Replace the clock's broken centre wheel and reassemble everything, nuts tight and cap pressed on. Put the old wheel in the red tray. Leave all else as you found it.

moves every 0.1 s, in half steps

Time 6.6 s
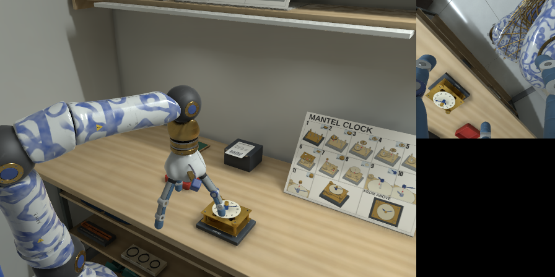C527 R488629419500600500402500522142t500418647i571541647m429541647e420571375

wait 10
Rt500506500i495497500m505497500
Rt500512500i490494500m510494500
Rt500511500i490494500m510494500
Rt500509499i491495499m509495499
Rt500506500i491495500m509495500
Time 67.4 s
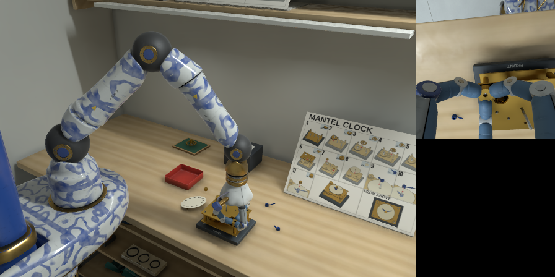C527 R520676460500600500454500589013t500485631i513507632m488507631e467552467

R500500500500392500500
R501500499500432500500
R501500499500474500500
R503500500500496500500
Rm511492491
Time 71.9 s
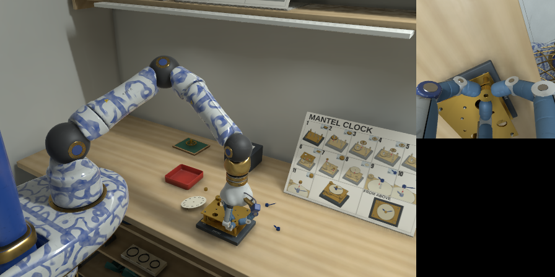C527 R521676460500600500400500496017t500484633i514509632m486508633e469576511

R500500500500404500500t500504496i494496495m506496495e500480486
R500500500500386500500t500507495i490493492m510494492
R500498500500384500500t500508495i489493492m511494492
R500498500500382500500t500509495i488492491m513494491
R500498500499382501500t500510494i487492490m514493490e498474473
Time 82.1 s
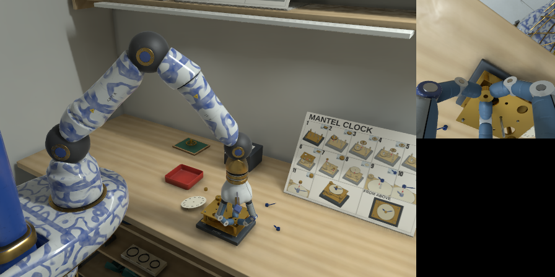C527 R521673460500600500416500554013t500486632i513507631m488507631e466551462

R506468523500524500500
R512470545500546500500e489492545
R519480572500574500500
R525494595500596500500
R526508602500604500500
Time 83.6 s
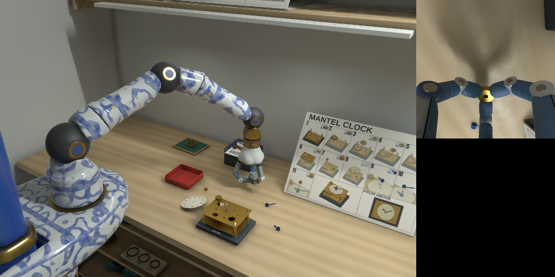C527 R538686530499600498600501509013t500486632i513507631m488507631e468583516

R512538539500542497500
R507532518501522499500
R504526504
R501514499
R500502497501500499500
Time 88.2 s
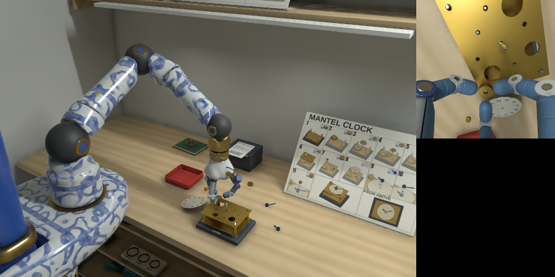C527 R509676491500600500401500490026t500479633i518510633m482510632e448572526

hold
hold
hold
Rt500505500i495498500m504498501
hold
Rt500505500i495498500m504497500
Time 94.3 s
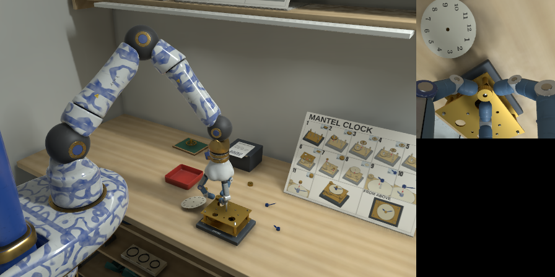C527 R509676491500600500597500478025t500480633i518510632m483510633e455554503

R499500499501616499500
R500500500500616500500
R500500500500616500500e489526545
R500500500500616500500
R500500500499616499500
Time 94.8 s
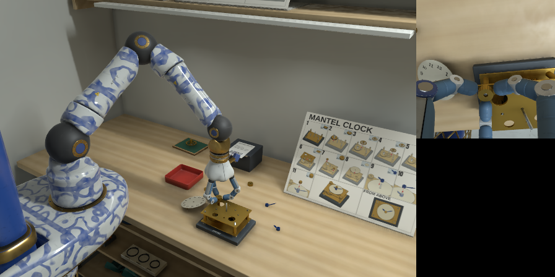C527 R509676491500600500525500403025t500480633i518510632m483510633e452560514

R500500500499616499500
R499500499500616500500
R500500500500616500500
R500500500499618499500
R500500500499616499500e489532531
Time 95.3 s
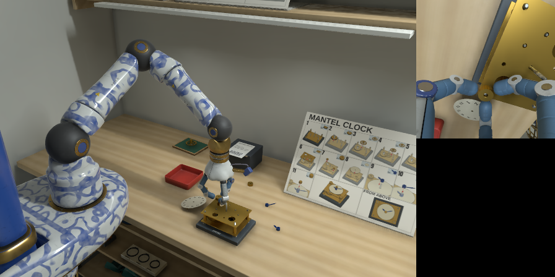C527 R509676491500600500425500434025t500480633i518510632m483510633e450567522

R500500500501614499500
R500500500501608499500
R500500500500568500500
R500500500500524500500
R500498500500504500500
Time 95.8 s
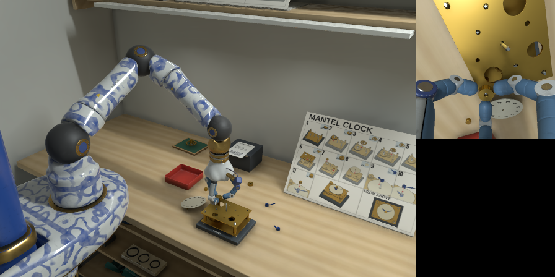C527 R509676491500600500400500490025t500480633i518510632m483510633e448572526

hold
R500500500
Rt500503500i498499500m503499500
R500500500500498500500t500505500i496498500m505498500
R500500500500494500500t500505500i496498500m505497500
R500500500500490500500t500504500i496498500e500504503
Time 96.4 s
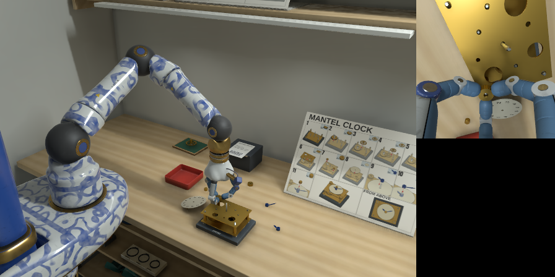C527 R509676491500600500401500488016t500484633i515508633m487508633e448572526

R500500500500480500500t500502498i496498497m504497497
R500500500500444500500t500506495i491495493m510494492
R499500499500406500500t500507494i489493491m512494490
R500498500500388500500i490494493m511495492e505472477
R500498500500384500500t500508495i489493492m512494491
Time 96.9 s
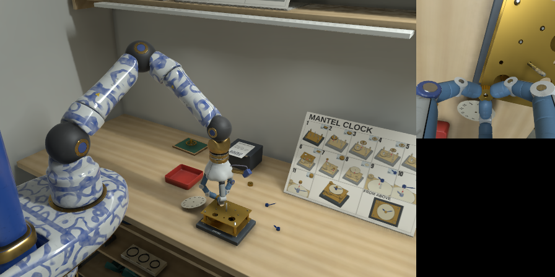C527 R509676491500600500434500425013t500485631i513508631m488507632e449568523

R501498499500384500500t500509494i487492490m514493489
R501498499499384501500m515492489
R500498500499382501500e507474470
R500498500500384500500
R501498499501384501500m514492489
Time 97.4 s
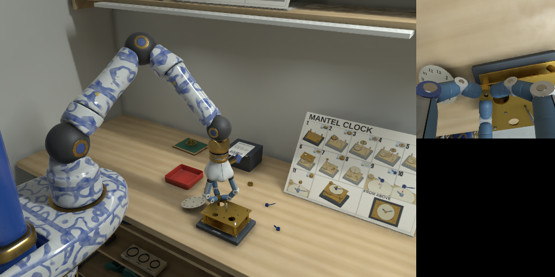C527 R509676491500600500536500407013t500485631i513508631m488507632e452561515

R503498500501384501500
R501498501500382500500e508478466
R501498501500382500500i488492491m514493489
R501498501500382500500
R501498501500384500500
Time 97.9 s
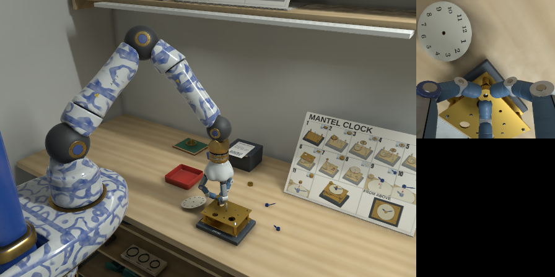C527 R509676491500600500599500490013t500485631i513507631m488507632e454554504

R501498501499384501500
R501498501499384501500
R500498500500382503500t500509495i489493492m513494490
R500498500501386501500e508490466
R500498500500384500500
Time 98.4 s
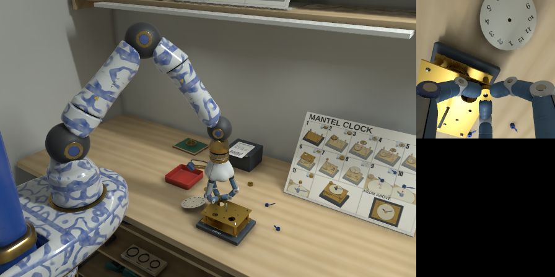C527 R509676491500600500564500577013t500485631i513507631m488507632e457550494

R500498500500384500500
R500498500499384501500
R500498500499382501500
R500498500500384500500t500507495i489493492m512494491
R500498500500384500500
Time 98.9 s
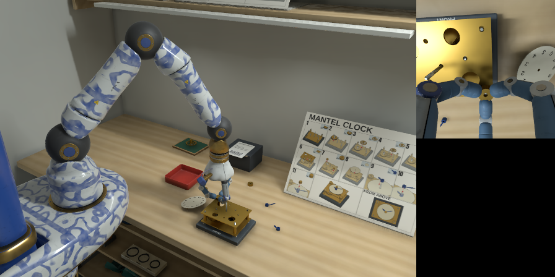C527 R509676491500600500451500587013t500485632i513507631m488507632e460548484

R500498500500384500500i490494493m511494492
R500498500500390500500
R500498500500434500500
R500498500500478500500
Rt500505496i492494494m509495493e500500506
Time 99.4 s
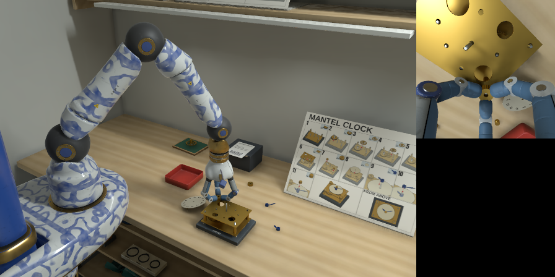C527 R509676491500600500409500541013t500486631i513508632m488507632e462548477

R500500500500500500500t500504498i494495496m508496495
hold
Rt500503498i495496497m506497496
R501498499500502500500t500501499i498499499m502499499
R501498499500504500500t500500499i500501500m499500500
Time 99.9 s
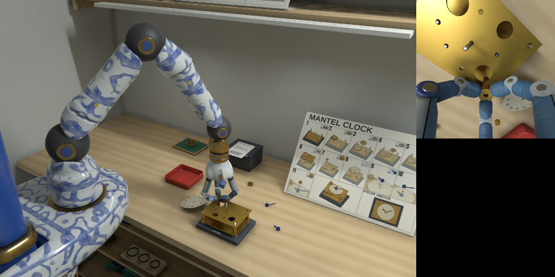C527 R509676491500600500409500542015t500485632i514508632m487508632e462548478

R500500500500510500500t500499500i501501500m499500500
R500500500500520500500t500498500m499501500
R500500500500556500500t500497500i502501499m498501499
R500500500500594500500t500497499i502501499m497501499
R500500500500614500500i502502499
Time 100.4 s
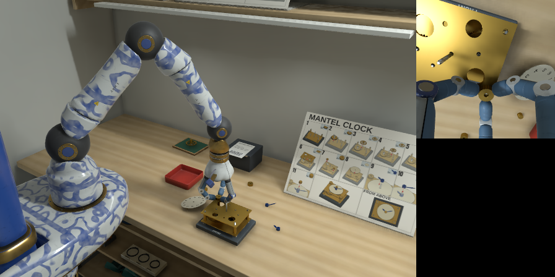C527 R509676491500600500442500582021t500481631i516509631m484509632e461548481

R500500500501616499500t500499500i501501500m498501500
R500498500501616499500t500499501i501501501
R500498500500616500500m499501501e489508543
R500500500500616500500t500499501
R500500500500616500500
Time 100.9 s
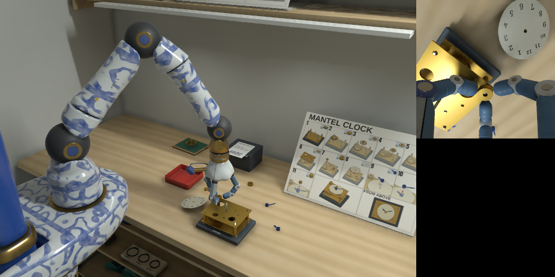C527 R509676491500600500546500589024t500480632i518510632m483510632e458549491

R499500499500616500500
R500500500501616499500
R500500500501616499500
R500500500500614500500e489518545
R500500500500616500500
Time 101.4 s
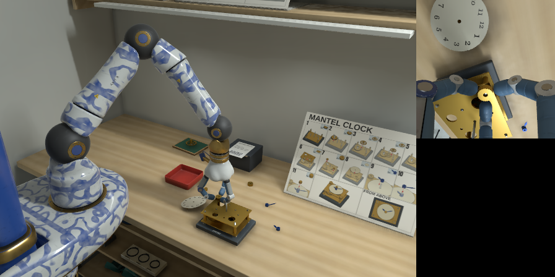C527 R509676491500600500600500499025t500480632i518510632m483510633e455553501

R500500500500616500500
R499500499500616500500
R500500500500616500500
R499500501499616499500
R500500500499616499500e488526541
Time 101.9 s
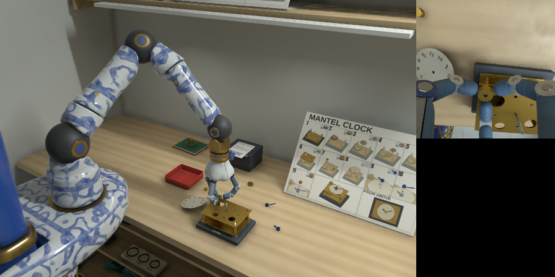C527 R509676491500600500545500411025t500480632i518510632m483510633e453558512

R500500500501614499500
R500500500501616499500
R499500499500616500500e489532537
R500500500500616500500
R500500500500614500500
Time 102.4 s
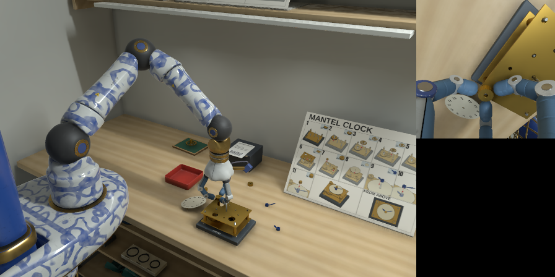C527 R509676491500600500451500413025t500480632i518510632m483510633e450566521

R500500500500616500500
R500500500499616499500
R500500500499608499500e493530527
R500500500500568500500
R500500500500526500500
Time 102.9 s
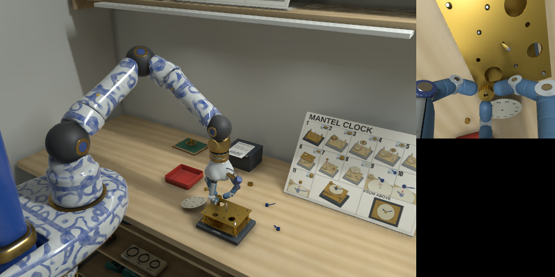C527 R509676491500600500401500488025t500480632i518510632m483510633e448573527

hold
hold
R500500500500496500500t500503500i498499500m502498500
R500500500500494500500t500505500i496498500m504497500
R500500500500492500500t500505500
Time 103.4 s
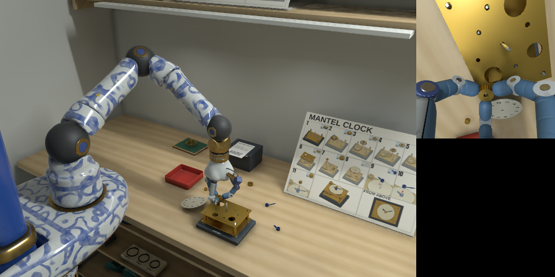C527 R509676491500600500401500488019t500483632i515509632m485508633e448573527

R500498500500480500500t500504500i496498500m504498500
R500498500500444500500t500502498i496497497m505498497
R500500500501406501500t500506495i491494493m510495492e504478482
R500500500499388501500t500510493i486491489m515492488
R500498500500384500500t500511493i485491489m515491488
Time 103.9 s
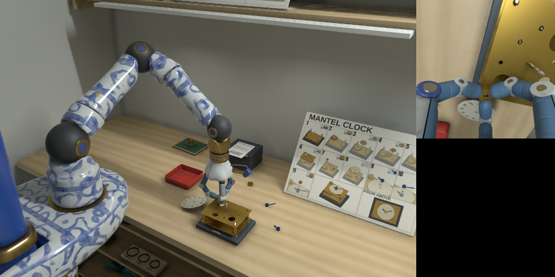C527 R509676491500600500434500425013t500486631i513508631m487507631e449569524

R500498500500382500500m515491488
R501498499500384500500t500510493e508472472
R500498500500384500500i486492489
R500498500499384501500t500509494i487492490m514492489
R500498500500384503500
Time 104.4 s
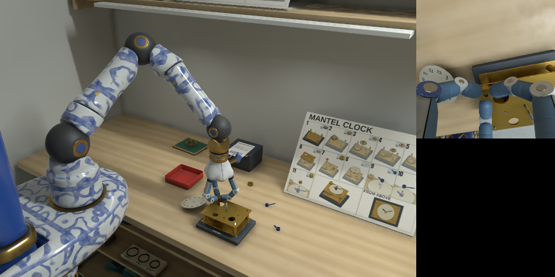C527 R509676491500600499536499407013t500486631i513507631m487507632e451561515

R500498500501382501500i487493490m513492490
R500498500500384500500i488493491e508478466
R500498500500384500500t500508494
R501498501499384501500
R501498501499386501500
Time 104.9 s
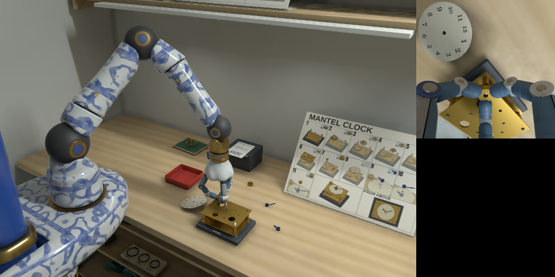C527 R509676491500600500598500479013t500485631i513507631m487507632e454554505

R500498500500384500500t500508495m512493491
R500498500501384501500
R500498500500384503500e508490466
R500498500499382501500
R500498500500384500500
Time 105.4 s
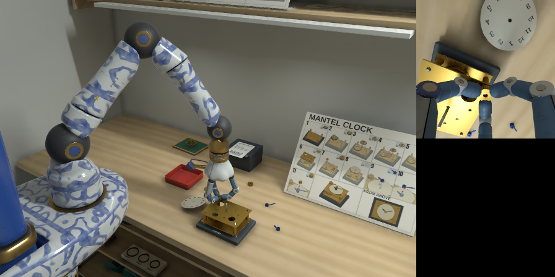C527 R509676491500600500563500578013t500485631i513507631m487507632e457550495

R500498500500386500500
R500498500500384500500
R500498500499384501500
R500498500499382501500
R500498500500382500500e508496469
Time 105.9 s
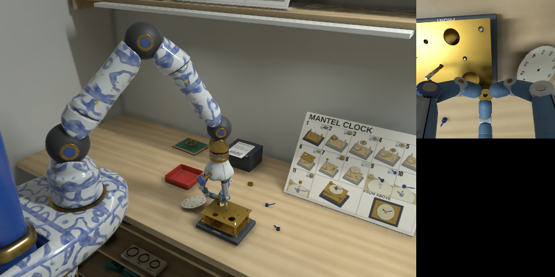C527 R509676491500600500451500587013t500485631i513507631m487507632e460548484

R500498500500384500500
R503498500500392500500
R503498500500432500500i488494492
R501498501500476500500
R500500500m511492491
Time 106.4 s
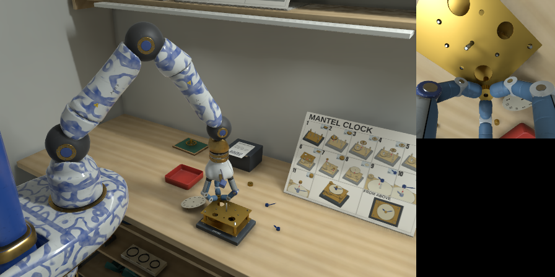C527 R509676491500600500409500540013t500486631i513507632m488507632e461548478

Rt500507495
Rt500505497i491495494m508494494
R500500500500504500500t500502499i497498498m503498498
R500500500500506500500t500499500i501500500m500501500
R500500500500508500500t500499500i501501500m499501500
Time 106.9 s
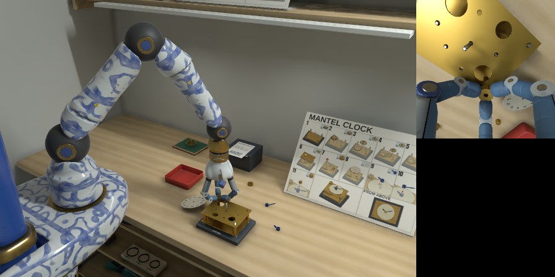C527 R509676491500600500410500543016t500484632i514508632m487508632e461548478

R500500500500518500500t500498500i501501500m498501500
R500500500501556501500t500498500i502501500m498501500
R500500500501596501500t500497500i502502500m497501500
R500500500500614500500
R500500500500616500500i501501500m498501500
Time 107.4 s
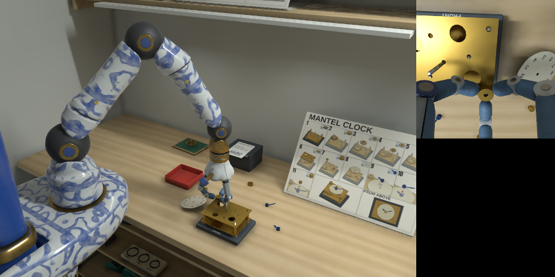C527 R509676491500600500462500592022t500481632i517510632m484509632e460548483

R500500500500616500500t500499500e489506543
R500498500500616500500
R500498500500616500500
R500500500500616500500t500499501
R500500500499616499500i501500501
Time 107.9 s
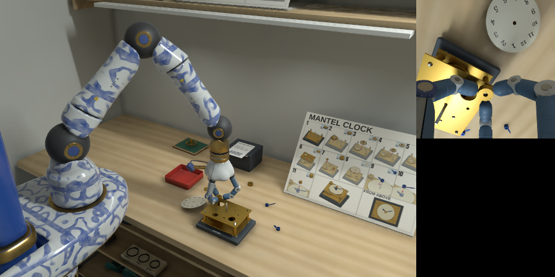C527 R509676491500600500565500576024t500480632i517510632m483510632e457550493

R500500500499616499500
R500500500501616499500e489514543
R500500500501616499500
R500500500500614500500
R499500499500616500500
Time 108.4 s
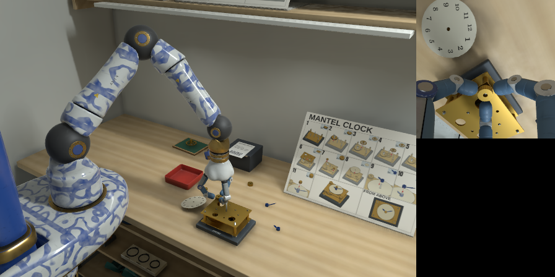C527 R509676491500600500598500478024t500480633i518510633m483510632e454554504

R500500500500616500500
R499500501500616500500
R500500500500616500500
R500500500501618499500e488528541
R500500500499616499500
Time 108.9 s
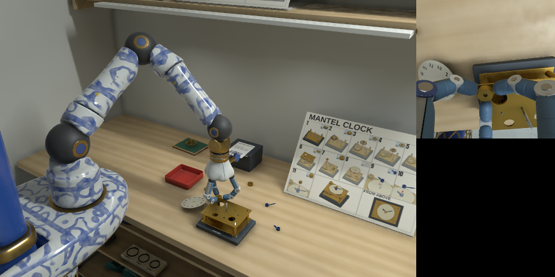C527 R509676491500600500525500403024t500480633i518510633m483510632e452560514

R500500500499614499500
R500500500500616500500
R499500499500616500500
R500500500500616500500
R499500501499618499500e492532531
